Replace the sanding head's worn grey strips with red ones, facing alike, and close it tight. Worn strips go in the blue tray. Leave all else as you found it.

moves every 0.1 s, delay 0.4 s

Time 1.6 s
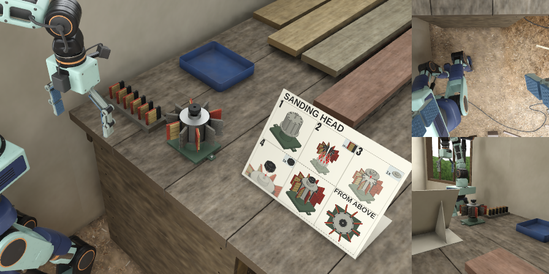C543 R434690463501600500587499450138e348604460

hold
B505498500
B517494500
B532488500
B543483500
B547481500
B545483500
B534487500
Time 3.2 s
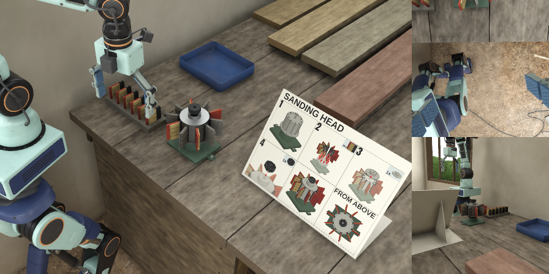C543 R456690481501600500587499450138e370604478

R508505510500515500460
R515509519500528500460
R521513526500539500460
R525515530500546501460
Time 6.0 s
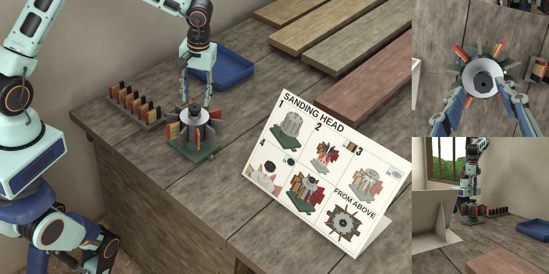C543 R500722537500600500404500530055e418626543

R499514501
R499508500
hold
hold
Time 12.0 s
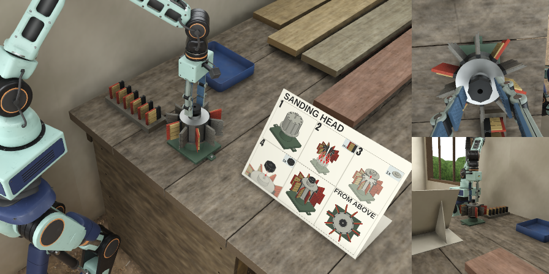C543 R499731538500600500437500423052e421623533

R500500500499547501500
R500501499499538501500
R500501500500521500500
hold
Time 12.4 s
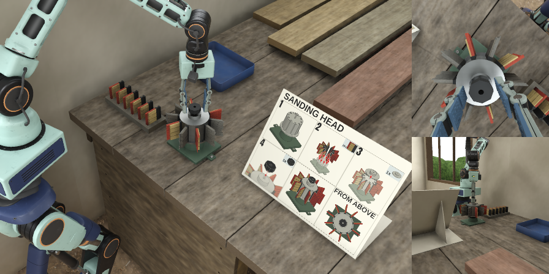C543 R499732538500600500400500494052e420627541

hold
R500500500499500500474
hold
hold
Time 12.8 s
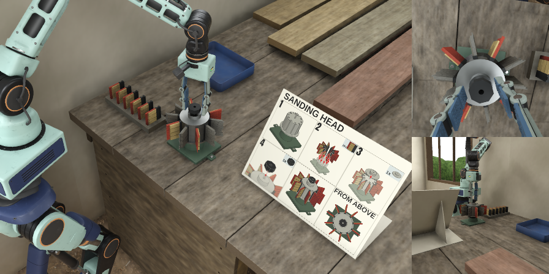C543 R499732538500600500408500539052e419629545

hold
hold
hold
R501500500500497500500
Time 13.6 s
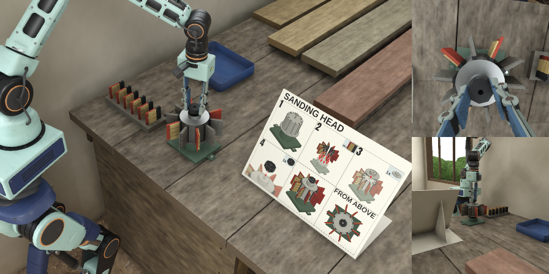C543 R499732538500600500408500539036e419629546

R500499500502448500500
R500499500502448500500
R500499500502447500500
R500499500502447500500
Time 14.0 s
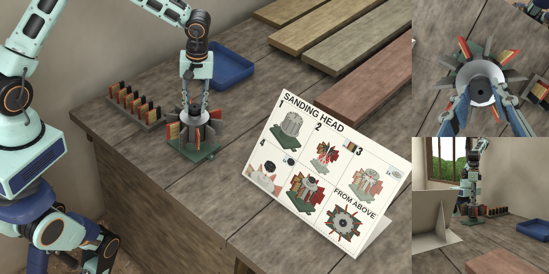C543 R499732538500600499401500489036e420627542

R500499500502447500500
R499499499502447500500
R499499499503447500500e502495486
R499498499503447500500
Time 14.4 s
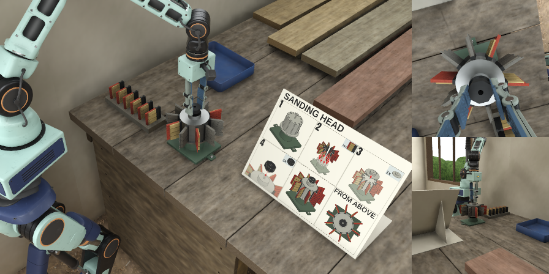C543 R500732538500600499437499422036e422624535

R499498499503448500500
R499498499503449500500
R499498499503448500500
R499498498503448501500
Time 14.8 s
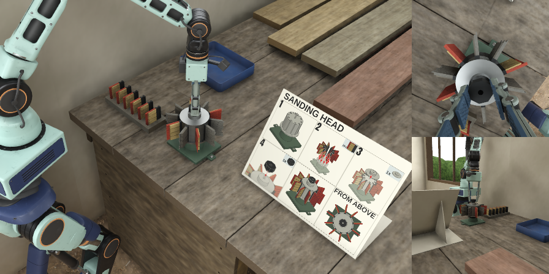C543 R500732538500600498512498401036e423622530

R500498498503447501500
R500498498503447501500
R500498498502447501500
R500498498502448501500
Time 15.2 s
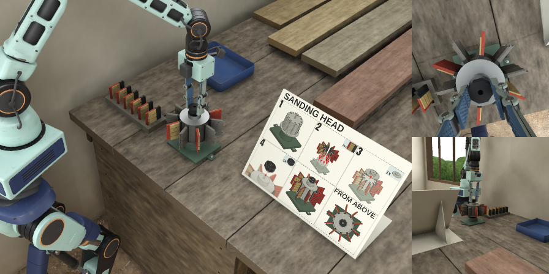C543 R500732538501600498578498437036e424620524

R500497498502448501500
R500497498502447500500
R501497498501447500500
R501497498501447500500
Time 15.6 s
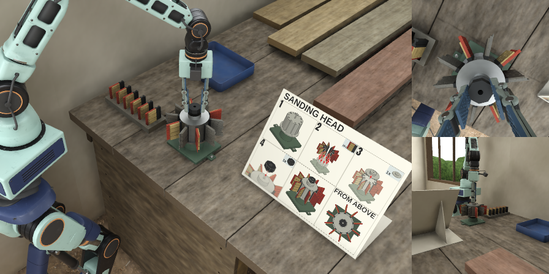C543 R499732538501600499599499511036e426619518

R501497498502448500500
R501497498502450500500
R501497499502456499500
R501497499502465499500
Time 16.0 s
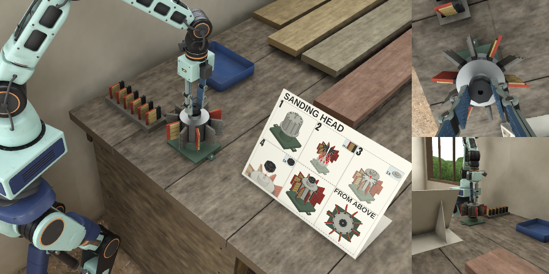C543 R499732538500600499562501579036e428619513

R501497499502480499500
R501497499502493500500
hold
hold
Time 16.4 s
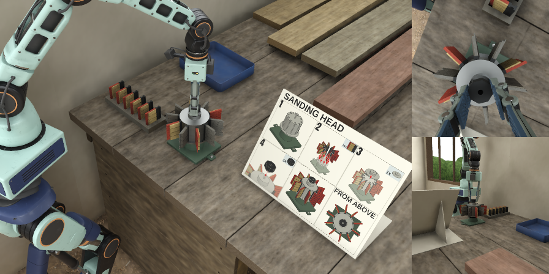C543 R499732538500600498497502600036e430620508

R501497499502501500516
hold
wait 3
R500499499502501500500
hold
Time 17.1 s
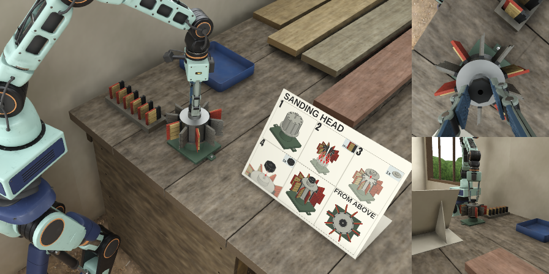C543 R499732538500600498484502599036e430620507

hold
R499500500500503500500
R500500500500517500500
R500500501499533501500
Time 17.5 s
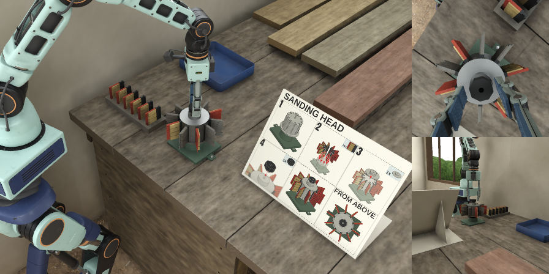C543 R500731538500600500485500599052e430620506

R500500501499545501500
R500501500499551501500e495499515
R500500499499554501500
R500500500499555501500
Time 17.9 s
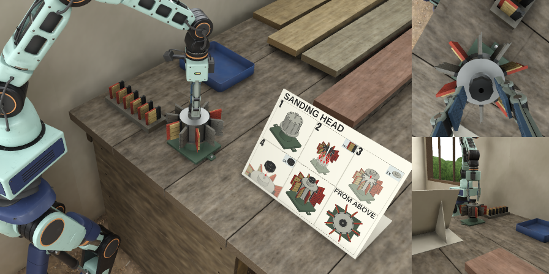C543 R500731538501600500496500600052e429620506

R500500500499555501500
R499501500499555501500
R499501500498555501500
R500500500498554501500
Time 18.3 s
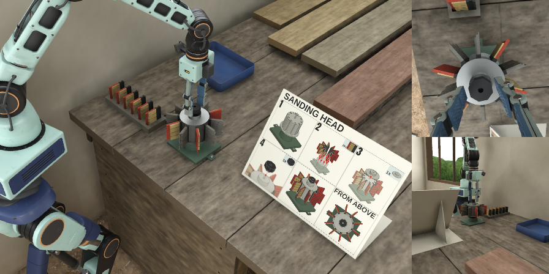C543 R500731538500600500564500577052e428619512

R501500501499554500500
R500500500499555500500
R500500500499555501500
R500500500499554501500
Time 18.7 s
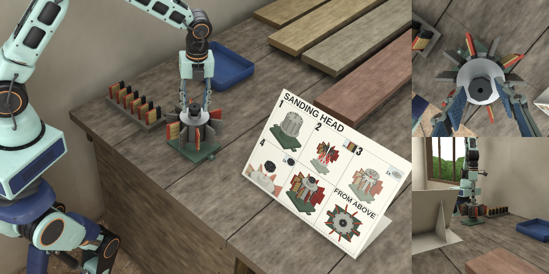C543 R499731538500600500600500505052e426620517

R500501500499555501500
R500501500499555501500
R500500500499555501500
R500500500499554501500
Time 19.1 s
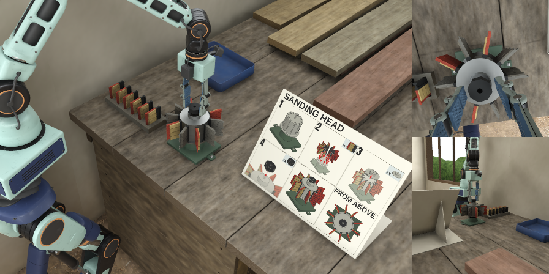C543 R499731538500600500573500431052e424620523

R500500500499554500500
R501500500498555500500e495506519
R500501500499555501500
R500501500499554501500
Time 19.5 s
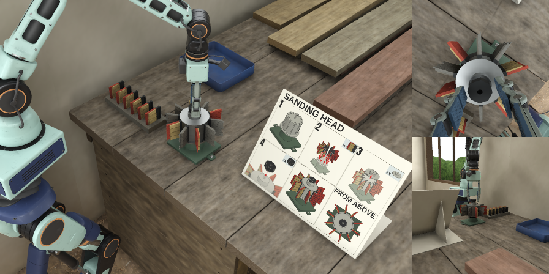C543 R499731538500600500499500400052e423622529

R500500499499555501500
R500500500499554500500
R500501500499554500500
R500500500499553500500
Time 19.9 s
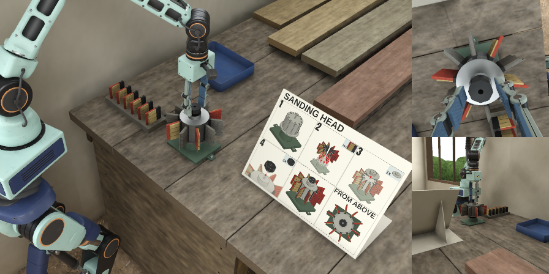C543 R499731538500600500426500432052e421624536

R500500500499547501500e497512517
R500500500499536501500
R501501500500521500500
R500500500
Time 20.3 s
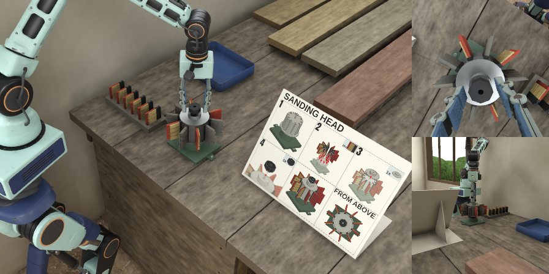C543 R499731538500600500400500507052e420627542

R500500499500501500500
R500500500499500500474
hold
hold
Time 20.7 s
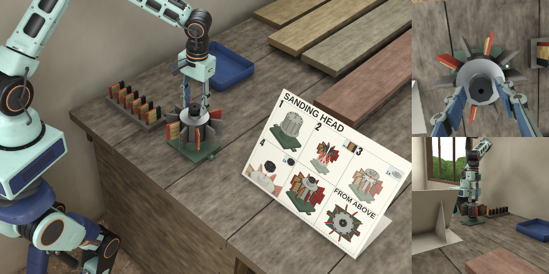C543 R499731538500600500419500559052e419631547

hold
hold
hold
R501500499500497500500
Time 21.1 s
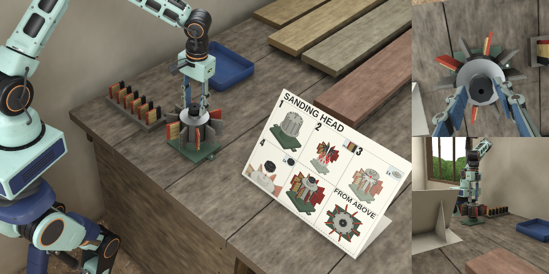C543 R499731538500600500420500560043e419631548

R501500499500483500500
R501500499501466499500
R501500499501453499500
R501500499501447499500
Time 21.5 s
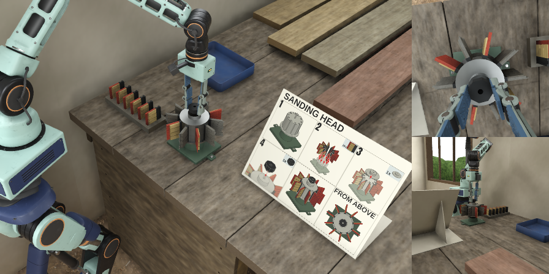C543 R499731538500600500420500559036e419631548

R501499499502445500500
R500499499502444500500
R500499499502445499500
R500499499502444500500
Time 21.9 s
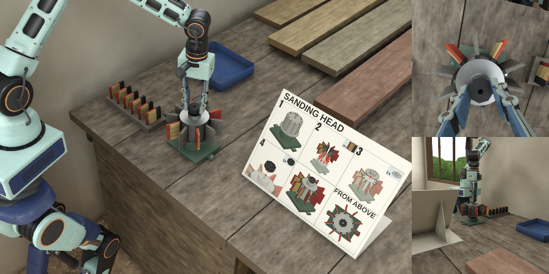C543 R499731538500600499402500520036e419628544

R500499499502444500500
R500499499502444499500
R500499499502445499500
R500499499503444500500
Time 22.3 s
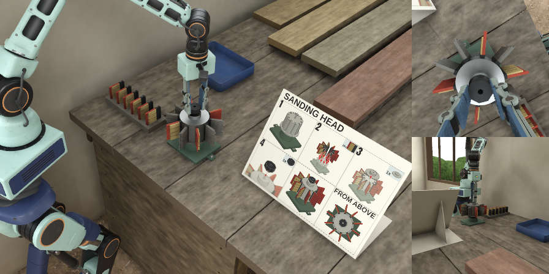C543 R499731538500600499419500441036e421625537

R500499499503444500500
R500498499503445500500
R500498499503445500500
R500498499503445500500e503496486
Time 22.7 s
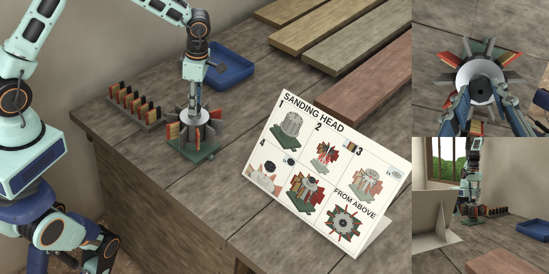C543 R499732538500600498488498401036e423622530

R500498499503445501500
R500498499503444501500
R500498499503445501500
R500498499502444501500
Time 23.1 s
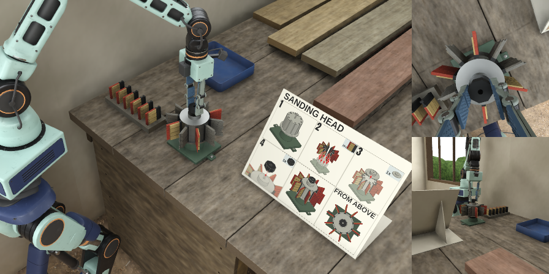C543 R499732538501600498566498425036e424621524

R500498499502444501500
R500497499502444501500
R500497499502445500500
R500497499502445500500
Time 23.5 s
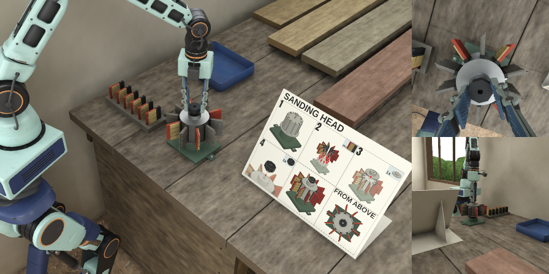C543 R499732538501600499600499497036e425619519

R500497499502445500500
R500497499502445500500
R500497499502452500500
R500497499502462500500
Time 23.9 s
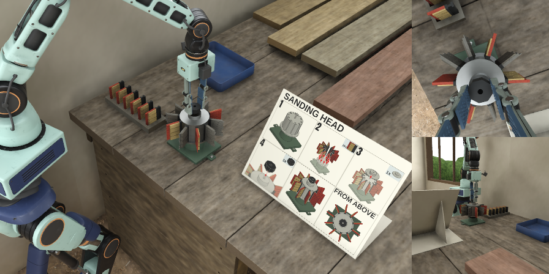C543 R499732538501600499569500572036e427619513

R500497499502478500500
hold
hold
hold
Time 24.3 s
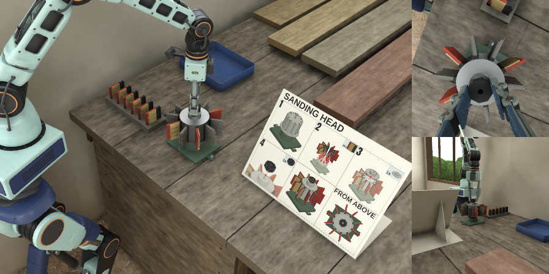C543 R499732538500600498498502600036e430620508

R500497499502500500516
hold
hold
hold
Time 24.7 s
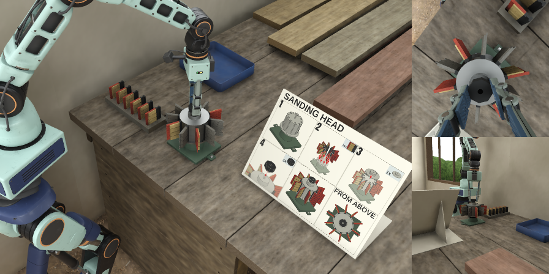C543 R499732538500600498479502598036e430620507

hold
hold
R500500500500510500500
R500500500500526500500
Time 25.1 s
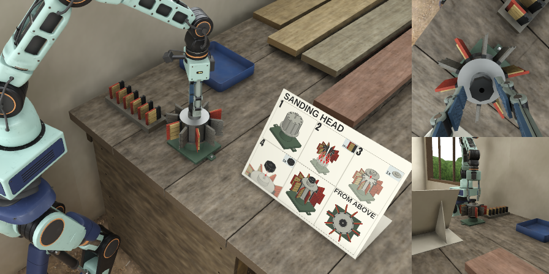C543 R500731538500600499479501598052e430620506

R500500501500539501500
R500500501499549501500
R500501500499554501500
R500500500499555501500
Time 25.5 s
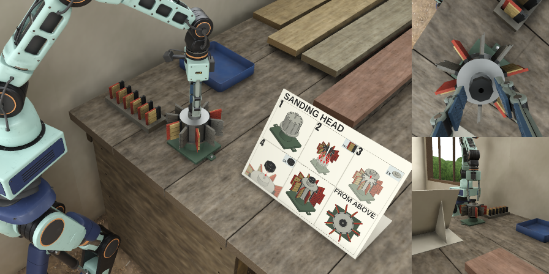C543 R500731538500600500489500599052e430620506

R500500500499555501500e495500516
R500500500498554501500
R500500500498555501500
R500501500499555500500
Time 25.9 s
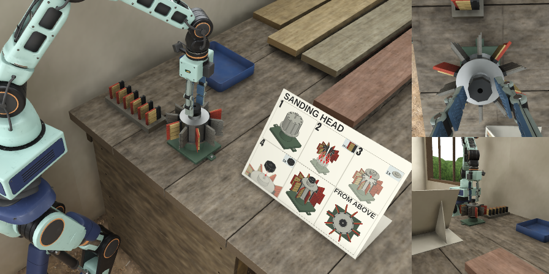C543 R500731538500600500559500581052e428619510

R500501500499554500500
R500500500499555501500
R500500500499555501500
R500500500499555501500
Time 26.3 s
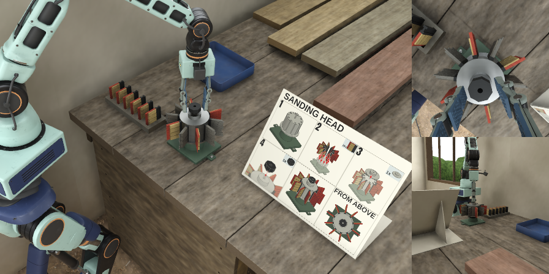C543 R500731538500600500599500512052e426620517

R500500500499554501500
R500500500499555501500
R500501500499555501500
R500501500499555501500
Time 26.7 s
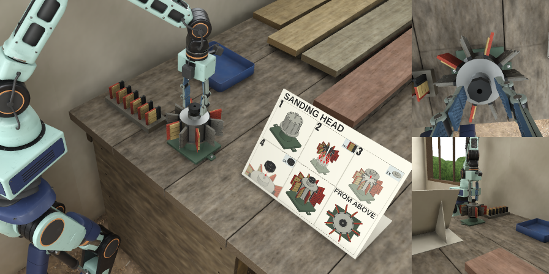C543 R499731538500600500576500436052e425620522

R500500500499554500500
R500500500498555500500
R500500500499554501500e496507518
R501501500499555501500
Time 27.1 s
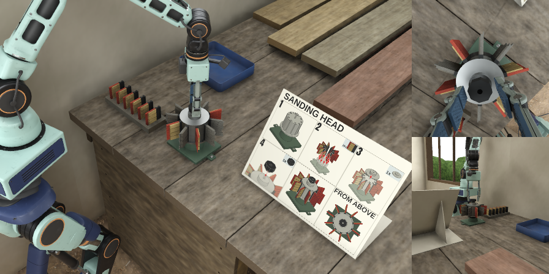C543 R499731538500600500505500400052e423621527

R500500500499554501500
R500500500499554500500
R500500500499554500500
R500501500499554501500
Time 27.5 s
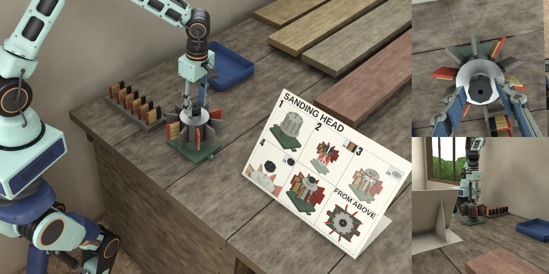C543 R499731538500600500430500428052e421623534

R501501500499551501500
R500501499499543500500
R500500500499530500500
R500500500500513500500
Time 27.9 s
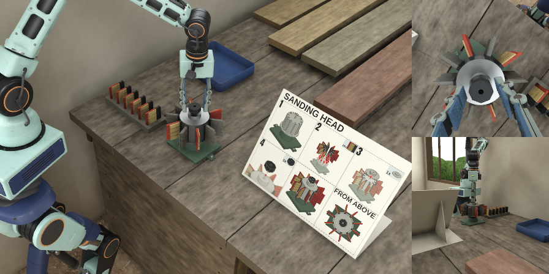C543 R499731538500600500400500502052e420627541

R501500500500503500500
hold
R499500500500500500474
hold
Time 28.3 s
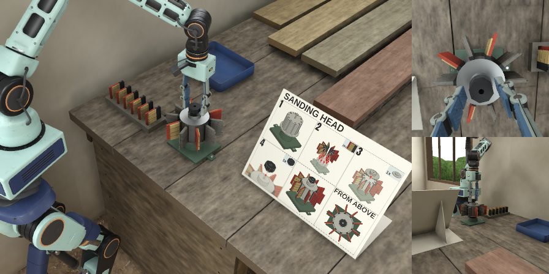C543 R499731538500600500416500554052e419630546

hold
hold
hold
hold
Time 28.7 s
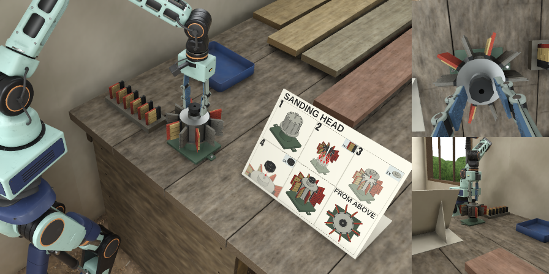C543 R499731538500600500416500554046e419630546

R501500499500491500500
R501500499500475500500
R501499499500460499500
R501499499501450499500e502492487
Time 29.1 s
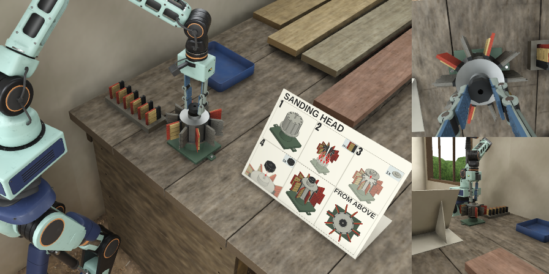C543 R499731538500600500416500554036e419630546

R501499499501446499500
R501499499501445499500
R501499499502446499500
R501499499502445499500
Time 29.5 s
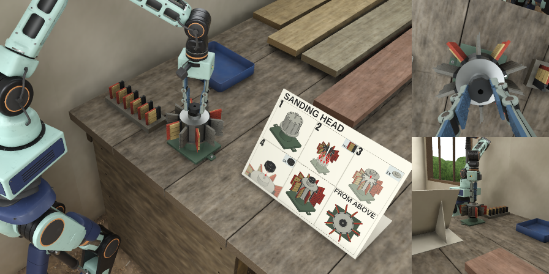C543 R499731538500600500401500515036e419628543

R501499499502444499500
R501499499502444499500
R501499499502446499500
R500498499503445499500
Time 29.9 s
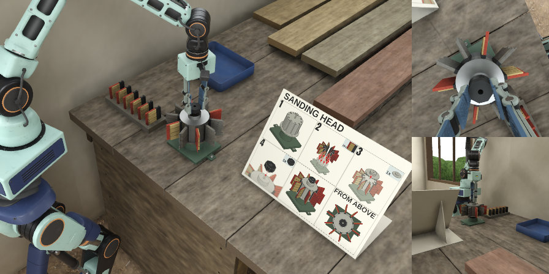C543 R499731538500600499421499438036e421625537

R500498499503444500500
R500498499503445500500
R500498499503446500500
R500498499503445500500
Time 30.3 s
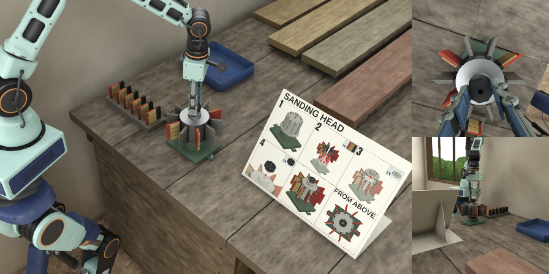C543 R499731538500600498492498400036e422622531

R500498499503445500500
R501498499503444501500
R501498499503445501500
R501498499503445501500
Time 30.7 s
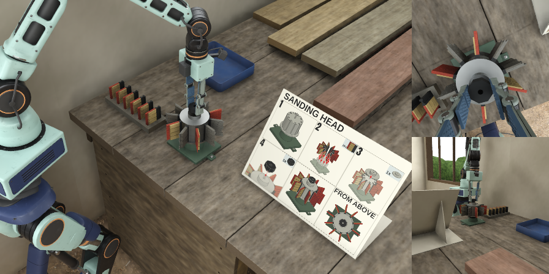C543 R499731538501600498567498426036e424621525

R501497499502445501500e504499488
R501497499502444500500
R501497499502444500500
R501497499502445500500
